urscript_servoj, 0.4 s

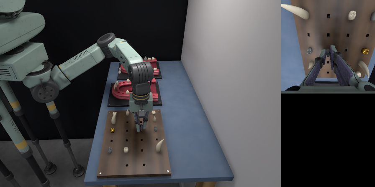R joints -43 111 81 103 68 93 18, 691 -100 33, 0 0 -100, -99 -17 0, 12. Torso joints 571. Camera 770 -622 584, -12 80 -59, 99 14 -1
servoj([-0.7524, 1.9330, 1.4195, 1.7978, 1.1828, 1.6235, 0.3136])
rq_move(230)
set_torso([0.571])

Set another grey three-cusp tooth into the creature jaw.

servoj([-0.8274, 1.9689, 1.3058, 1.7620, 1.1269, 1.7343, 0.5203])
rq_move(255)
